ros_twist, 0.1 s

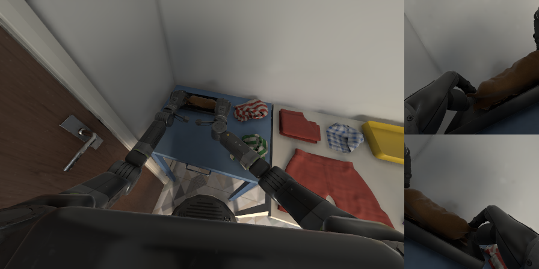R 650 -42 817, 76 -4 -65, 64 -11 76, 0, tips 14 39 126, 24 51 126, 7 52 127, -10 43 55, -22 42 50. L 686 157 817, 73 -22 -65, -64 12 -76, 0, tips 15 -42 124, 24 -53 126, 7 -52 125, -10 -43 56, -22 -41 51. Base. Head 5 55. Camera 83 7 1372, 54 5 -84, 9 -100 0

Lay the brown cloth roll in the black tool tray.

right_twist: {linear: {x: -0.001, y: 0.002, z: -0.016}, angular: {x: 0.08, y: 0.05, z: 0.00}}
right_gripper: {position: 0.000}
right_thumb: {thumb_x: 0.000, thumb_y: 0.000, thumb_z: 0.000}
right_index: {index_x: 0.000, index_y: 0.000, index_z: 0.000}
right_middle: {middle_x: 0.000, middle_y: 0.000, middle_z: 0.000}
right_ring: {ring_x: 0.000, ring_y: 0.000, ring_z: 0.000}
right_little: {little_x: 0.000, little_y: 0.000, little_z: 0.000}
left_twist: {linear: {x: 0.000, y: 0.000, z: 0.000}, angular: {x: 0.00, y: 0.00, z: 0.00}}
left_gripper: {position: 0.000}
left_thumb: {thumb_x: 0.000, thumb_y: 0.000, thumb_z: 0.000}
left_index: {index_x: 0.000, index_y: 0.000, index_z: 0.000}
left_middle: {middle_x: 0.000, middle_y: 0.000, middle_z: 0.000}
left_ring: {ring_x: 0.000, ring_y: 0.000, ring_z: 0.000}
left_little: {little_x: 0.000, little_y: 0.000, little_z: 0.000}
cmd_vel: {linear: {x: 0.000, y: 0.000}, angular: {z: 0.00}}
head: {pan: 0.00, tilt: 0.00}
